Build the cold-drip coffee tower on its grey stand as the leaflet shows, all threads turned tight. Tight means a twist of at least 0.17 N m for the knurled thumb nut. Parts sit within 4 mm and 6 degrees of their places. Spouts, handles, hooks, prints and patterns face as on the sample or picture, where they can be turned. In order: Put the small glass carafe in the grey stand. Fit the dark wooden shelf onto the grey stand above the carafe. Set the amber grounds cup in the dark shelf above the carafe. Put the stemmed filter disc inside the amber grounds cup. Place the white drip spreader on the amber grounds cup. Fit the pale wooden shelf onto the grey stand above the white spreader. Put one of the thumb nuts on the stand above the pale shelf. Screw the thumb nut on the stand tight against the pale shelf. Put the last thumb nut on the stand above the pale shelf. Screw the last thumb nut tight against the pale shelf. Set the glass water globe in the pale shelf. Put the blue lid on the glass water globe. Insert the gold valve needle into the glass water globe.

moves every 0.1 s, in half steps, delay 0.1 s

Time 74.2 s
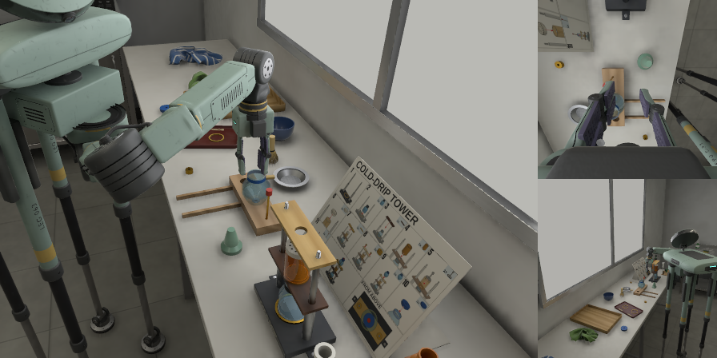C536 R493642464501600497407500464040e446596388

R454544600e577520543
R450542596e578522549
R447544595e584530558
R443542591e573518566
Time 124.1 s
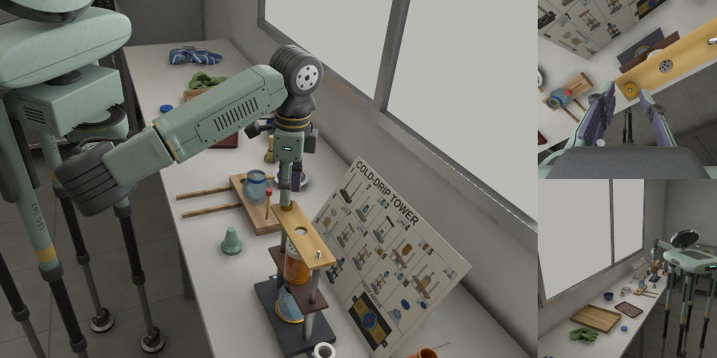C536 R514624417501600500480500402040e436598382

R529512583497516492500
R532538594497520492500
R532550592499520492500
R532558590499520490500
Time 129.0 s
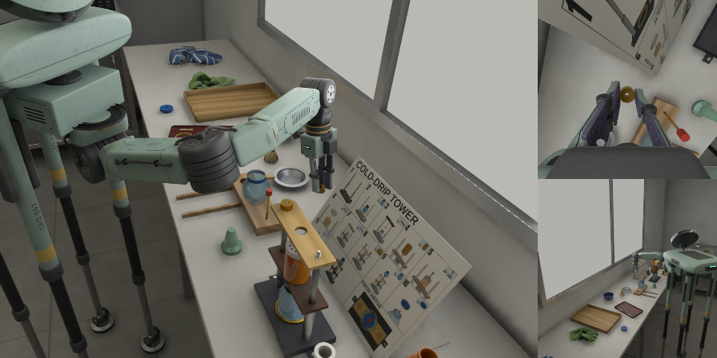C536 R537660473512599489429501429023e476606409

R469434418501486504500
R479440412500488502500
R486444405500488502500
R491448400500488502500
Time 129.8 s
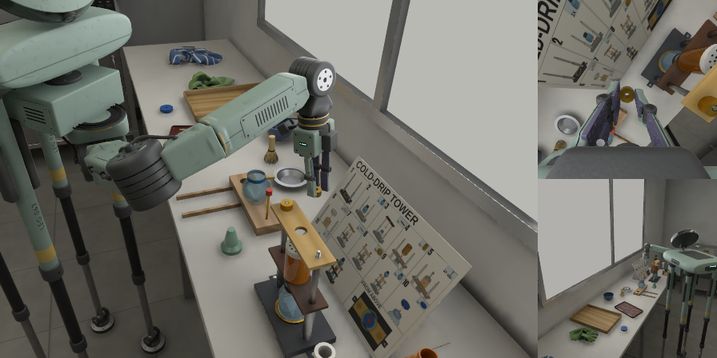C536 R530636434513599493443501418023e453601389

R499460397498490500500
R499462397500490500500
R498466395500490500500
R498468395498490500500
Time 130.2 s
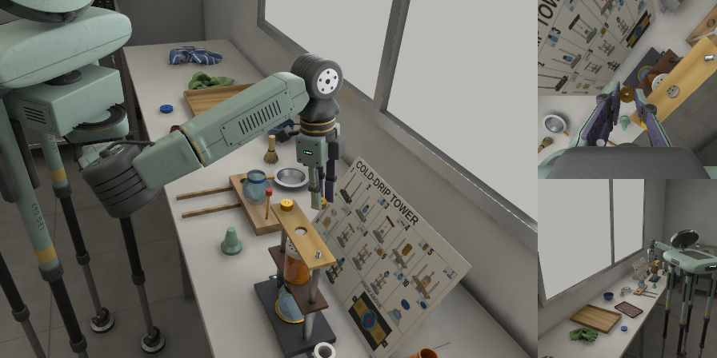C536 R530628413513599494450501413023e445601385

R498474395498490500500
R497480395498490500500
R496490408498490500500
R495498428498492500500
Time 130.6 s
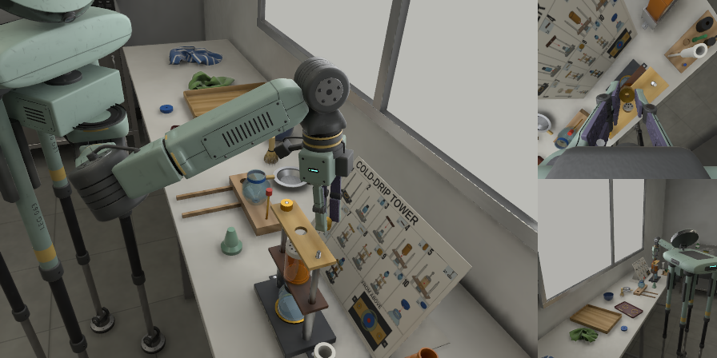C536 R529623391513599494456501410023e441601383

R496502448
R499504464500498500500
R499502478500498500500
R500502488
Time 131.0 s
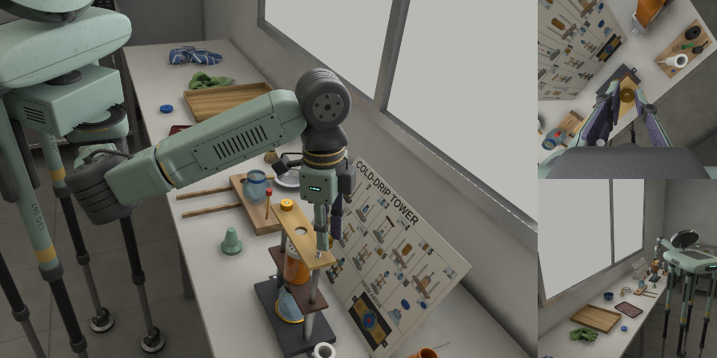C536 R529623381513599495460500408023e439602381

R499500494
hold
hold
R498502502
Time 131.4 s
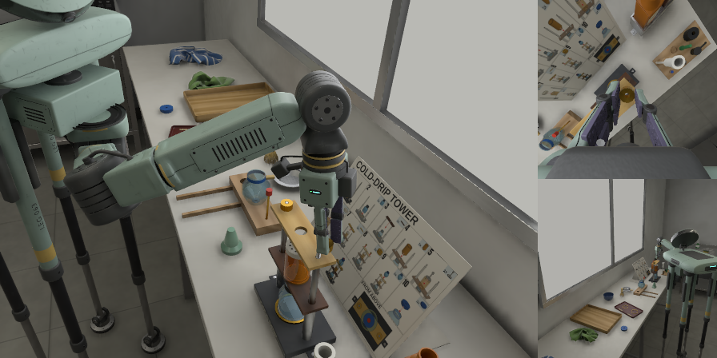C536 R529623380513599494460500408023e439602381

R494504503
R490504503
R490504503
R492506503
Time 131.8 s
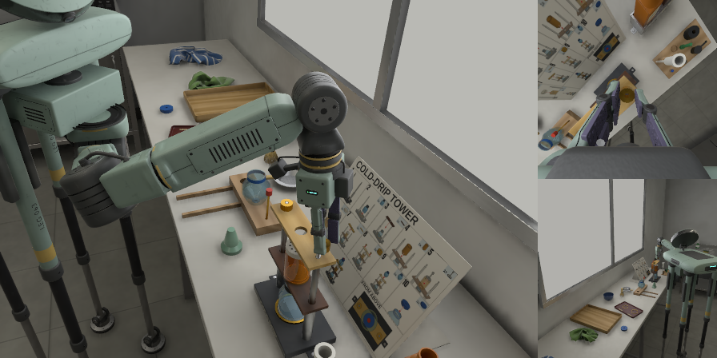C536 R527624380513599494460500408023e438602381

R494508503
R494508503
R498508500
R500508500
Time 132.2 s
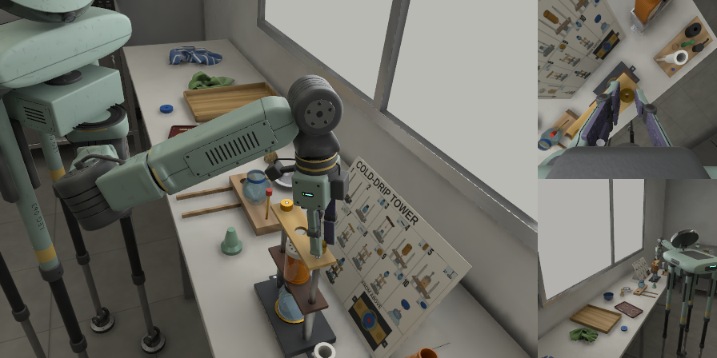C536 R526625381513599494460500408023e436603380

R500508500
R500508500
R500510500
R500512500
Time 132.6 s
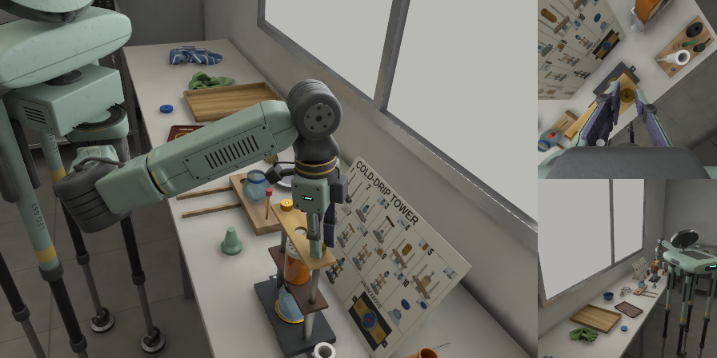C536 R526627381513599494460500408023e436604379

R500510500
R498506500
R498506500
R500500500
hold
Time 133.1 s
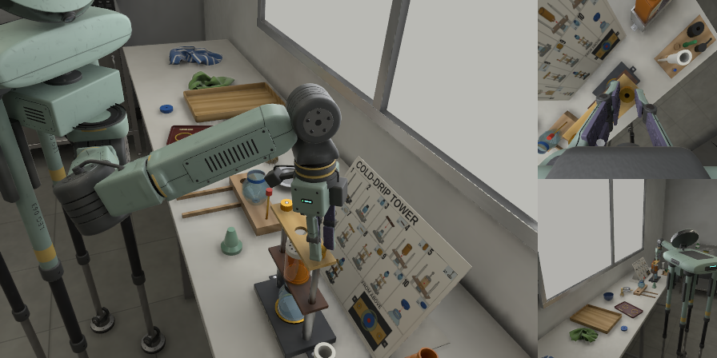C536 R526628381514599494460500408023e436605379

hold
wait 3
R498500500500500500510
hold
hold
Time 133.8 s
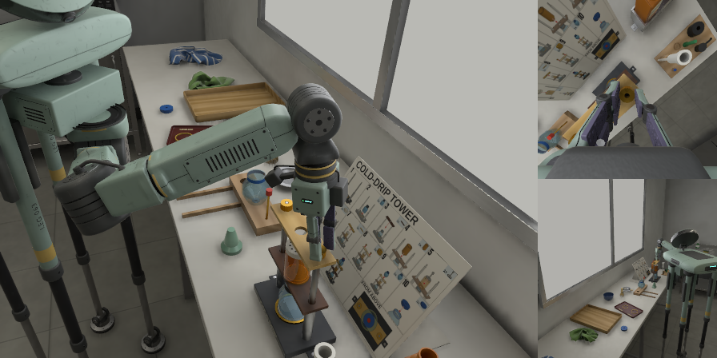C536 R526628381513599494460500408024e436605379

hold
hold
R500500500501494504500
R500500500503488510500
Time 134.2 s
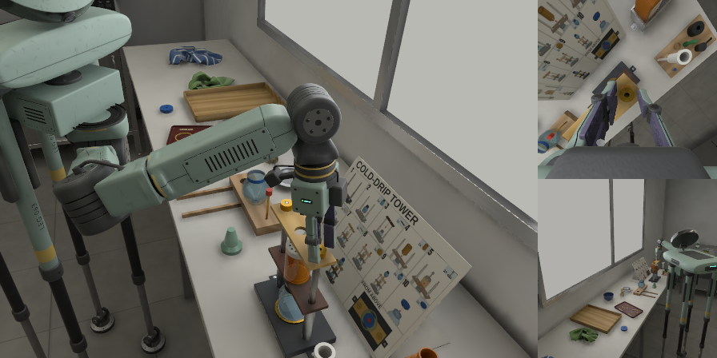C536 R526628381513599494460500408033e436605379

R502502500504484512500
R502502500504484512500
R502502500504486512500
R500502500504486514500
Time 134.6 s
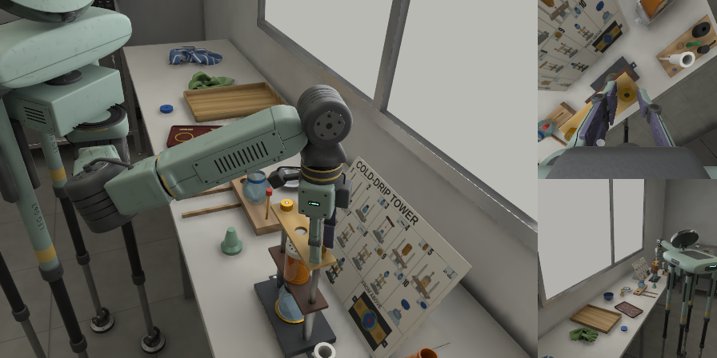C536 R526629381506600498469500405033e440605381

R500502500501490510500
R500500500501496504500
hold
R500500500500500500484
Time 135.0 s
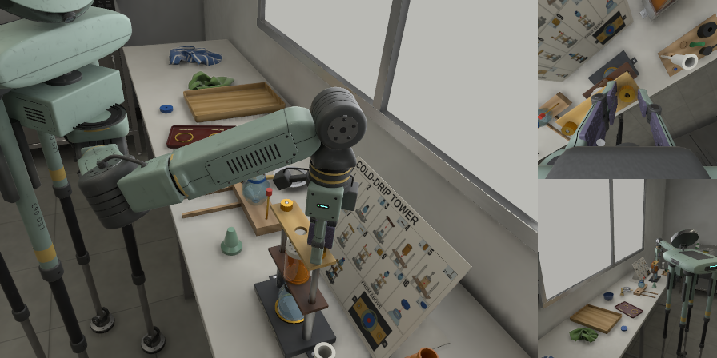C536 R526629381500600500476500403033e444604382

hold
hold
hold
hold
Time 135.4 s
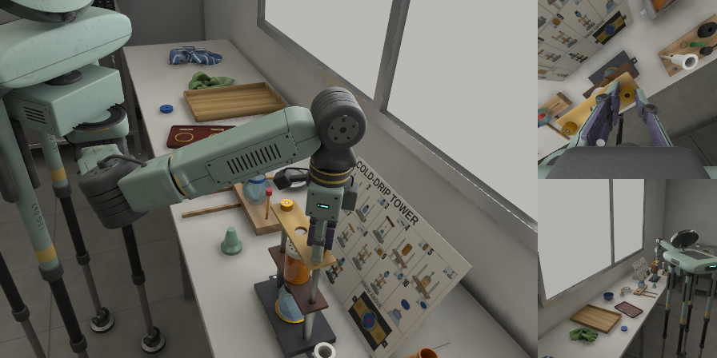C536 R526629381500600500476500403024e444604382

hold
R500500500500500500493
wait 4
R500500500500546500500
R498500502500590500500
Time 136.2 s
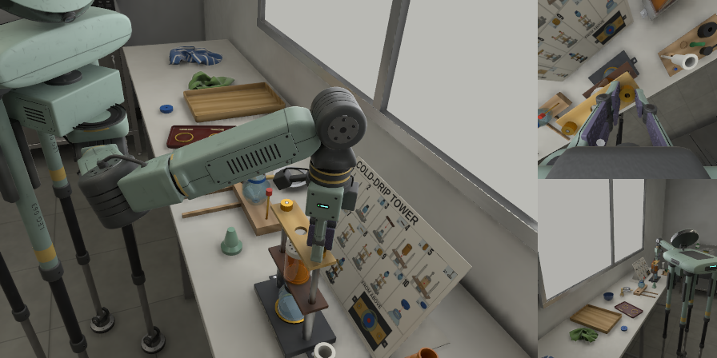C536 R526629381500600500476500403024e444604382

R498500502500614500500
R498500502500614500500
R500500502500616500500
R500500502500614500500
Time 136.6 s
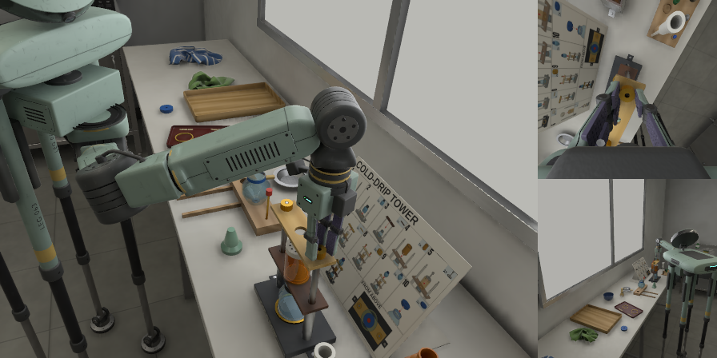C536 R526629381500600500413500451024e442601383

R500500500500614500500
R500500500500616500500
R500500500500616500500
R500500500500612500500
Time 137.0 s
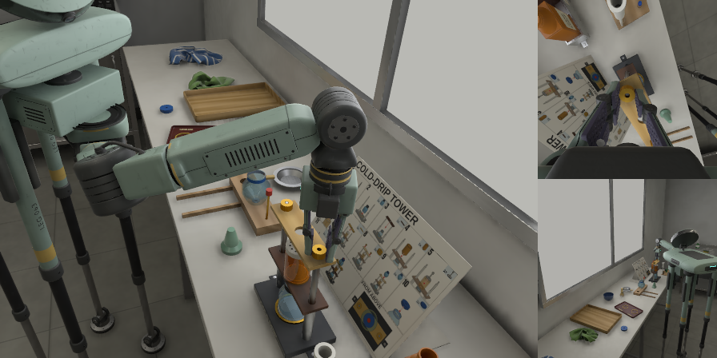C536 R527629381500600500402500521024e442599384

R500500500500612500500
R500500500500616500500
R500500498500616500500
R500500498500614500500
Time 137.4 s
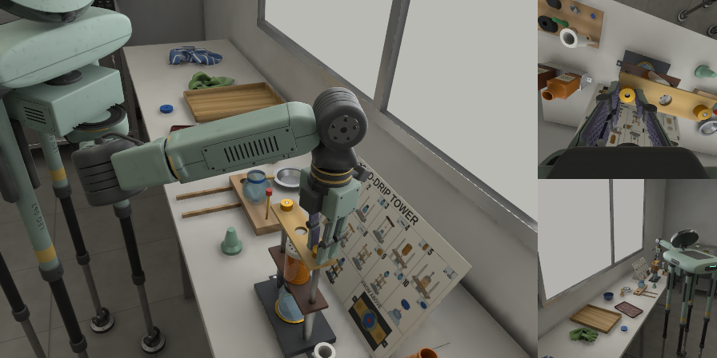C536 R527629381500600500448500585024e441596385

R498500498500614500500
R498500498500614500500
R498500498500614500500e498496500
R498500498500614502500
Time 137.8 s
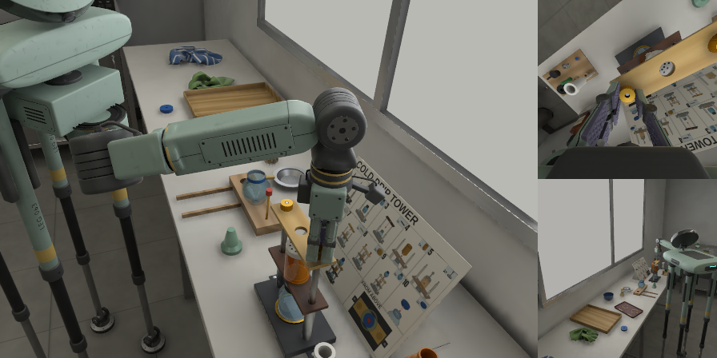C536 R527629381501600500526500597023e440592387

R498500498500612502500e502502500
R498500500500614500500e500500500
R498500500500614500500
R498500500500616500500e500502498
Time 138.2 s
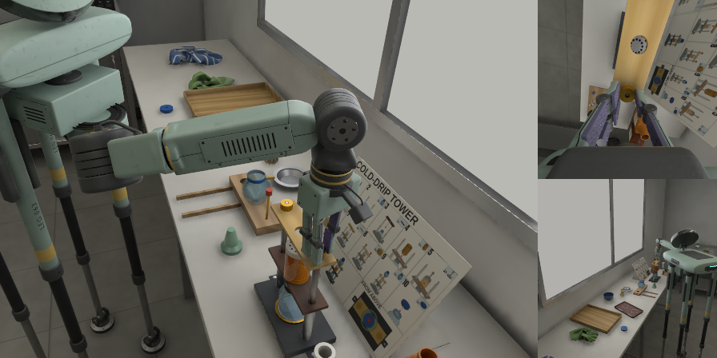C536 R527629381500600500588500548023e440592387

R496500501500616500500
R496500501500616500500e498500498
R496500501500616502500e502506498
R496500501502612502500
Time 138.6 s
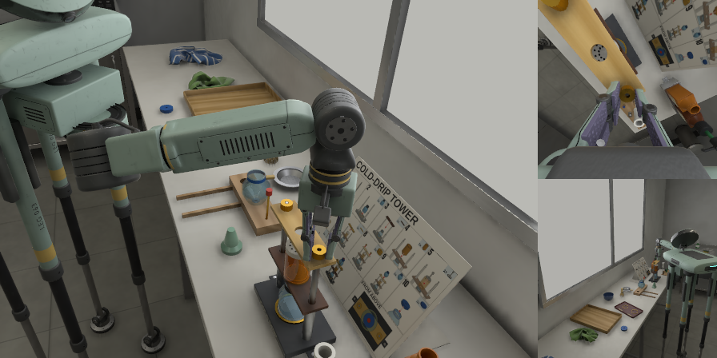C536 R527629381501600500595499468023e439592387

R496500501502612500500
R496500501500606500510
R498500500500568502509
hold
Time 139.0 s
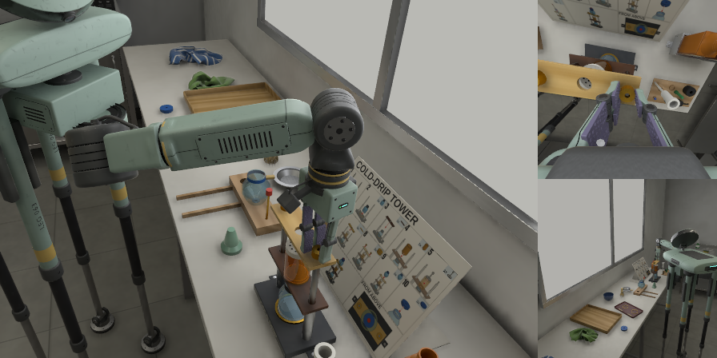C536 R526629381501600500544499410023e438590387

hold
R500500500500492500500
R500500500500454500500
R500500500500412500500
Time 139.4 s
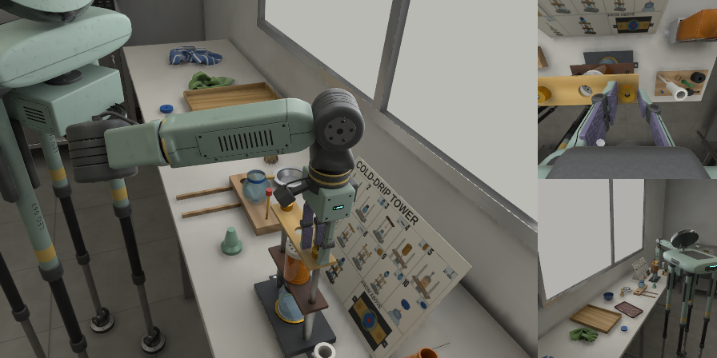C536 R526629381500600500534500406033e438589388

R502500500500388500500
R502500498500386500500
R502500500500386500500
R502500500500386500500
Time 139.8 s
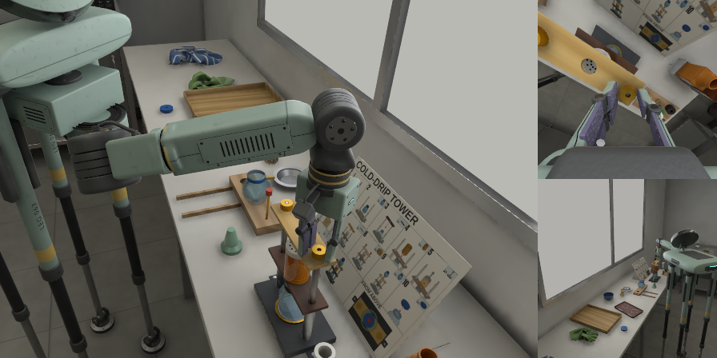C536 R526629380500600500587500451033e439593386

R502500502500382500500
R502500502500384500500
R502500502500386500500
R502500500500386500500
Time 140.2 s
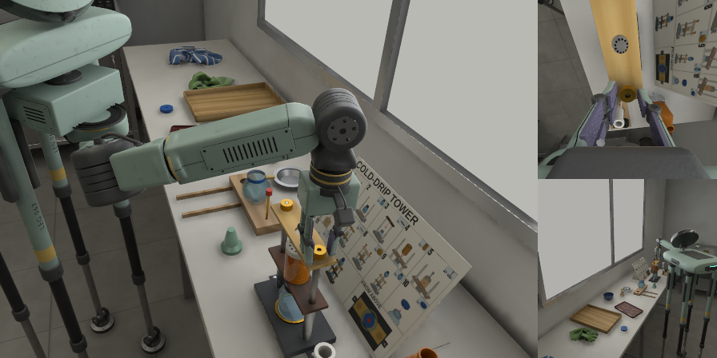C536 R527629381500600500595500531033e441597385

R500500500500384500500
R500500502500384500500
R500502502500384500500
R500500502500384500500
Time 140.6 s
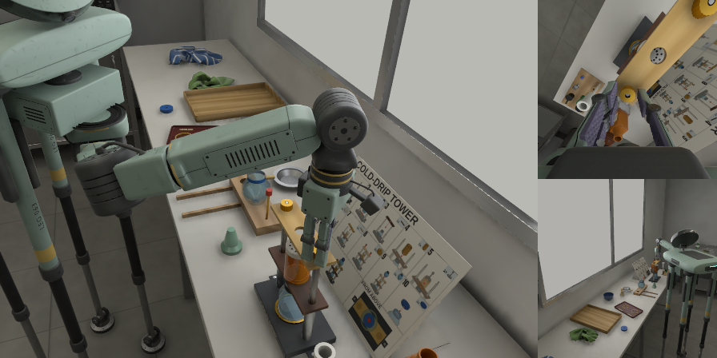C536 R527629381500600500532500595033e443601383

R500500502500382500500
R500500502500386500500
R498500502500384500500e498498500
R498500502500384500500
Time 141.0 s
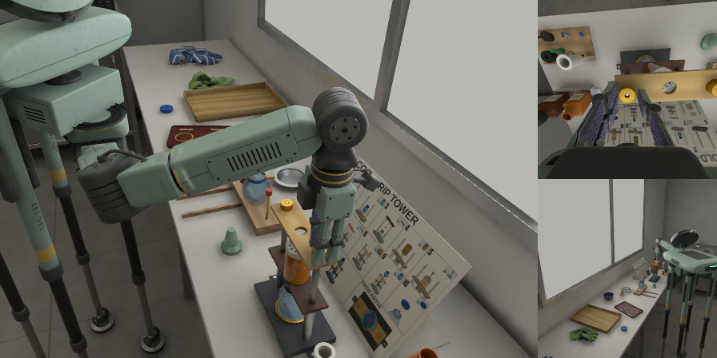C536 R527629381500600500461500592033e443603383

R498500500500384500500
R498500500500384500500e502504498
R498502500500384500500e494492501
R498500500500384500500
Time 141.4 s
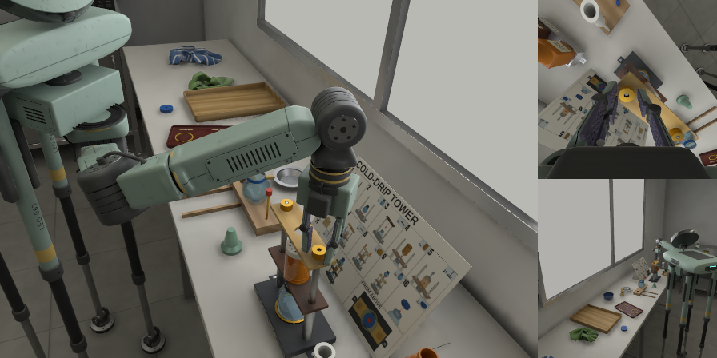C536 R526629381500600500406500533033e443603383

R498500498500386500500
R500500498500384500500
R500500498500384500500e496492501
R500500500500384500500
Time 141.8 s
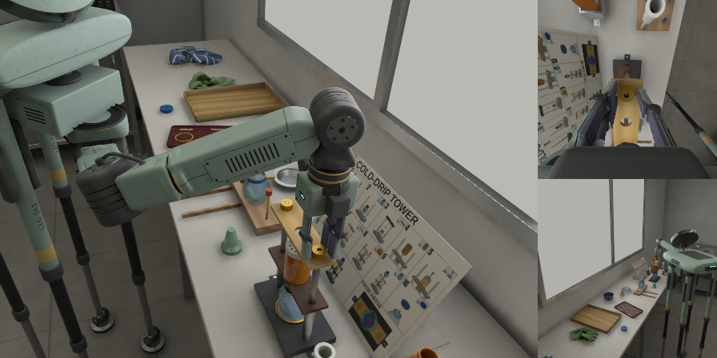C536 R526629381500600500412500452033e443604382

R498498498500384500500
R500502498500392500500
R500500498500430500500
R500500500500472500500
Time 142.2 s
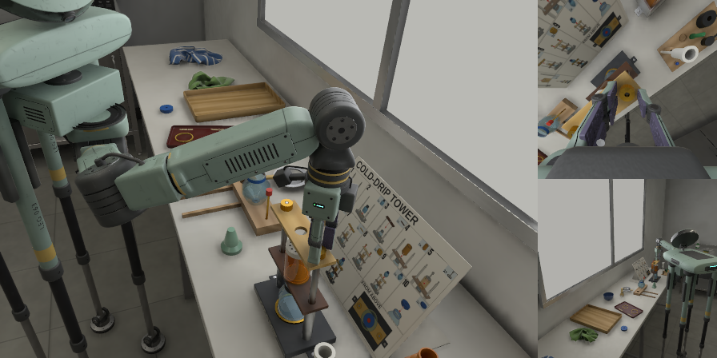C536 R526629381500600500474500403033e443604382

hold
R500500500500500500486
hold
hold
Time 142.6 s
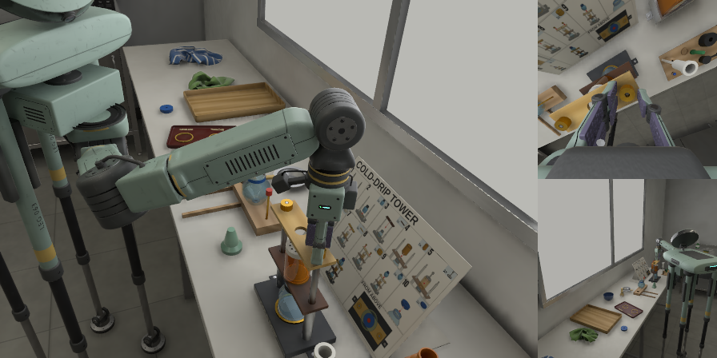C536 R526629381500600500486500401032e443604382

hold
R500500500
hold
R500500500500500500493
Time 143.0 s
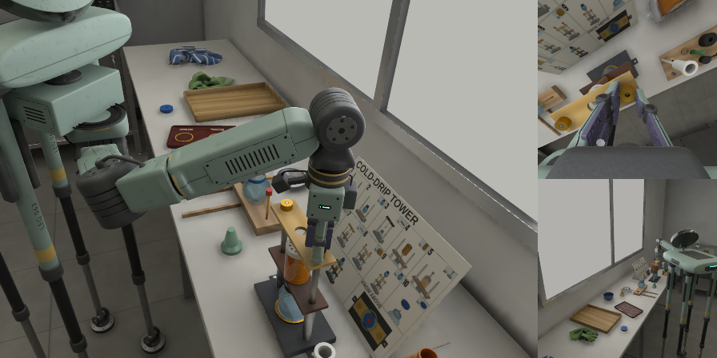C536 R526629381500600500486500401024e443604382

R500500500500500500504
hold
hold
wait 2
R500500500500546500500
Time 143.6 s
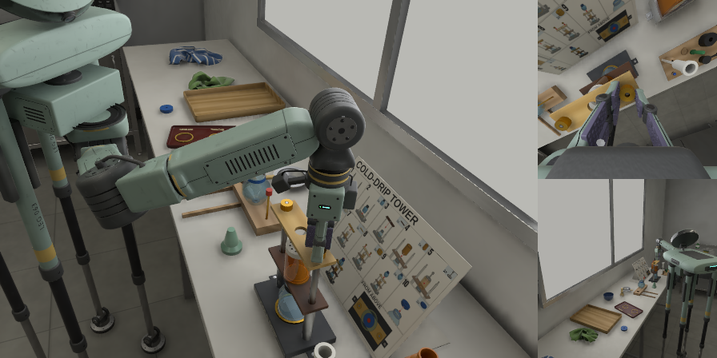C536 R526629381500600500486500401024e443604382

R500500502500592500500
R500500502500614500500
R500500502500616500500
R500500500500616500500e493478507
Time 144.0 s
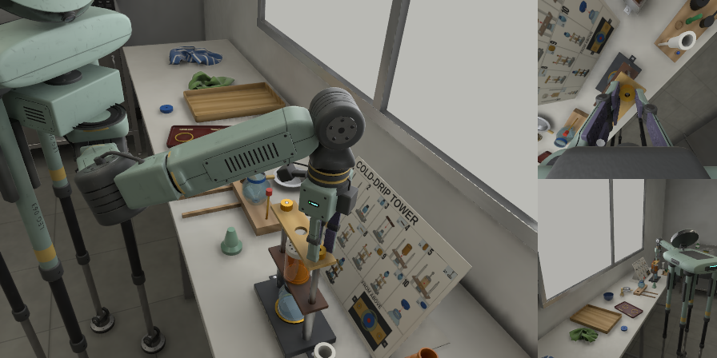C536 R526629381500600500431500428024e442602383

R500500500500614500500
R500500500500614500500
R500500500500618500500
R500500498500618500500
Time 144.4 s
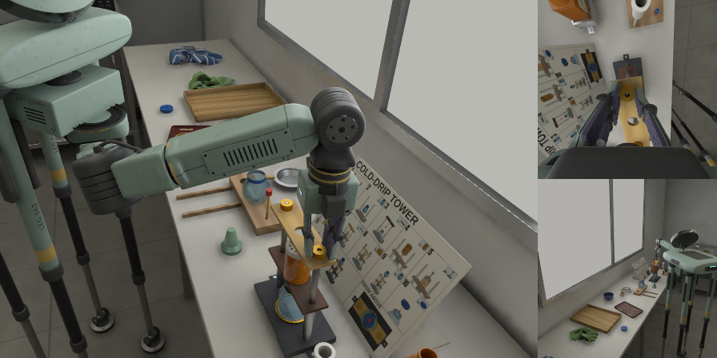C536 R527629382500600500400500491024e441599384

R500500498500614502500
R500500498500616502500
R498500498500616500500
R498500498500616500500
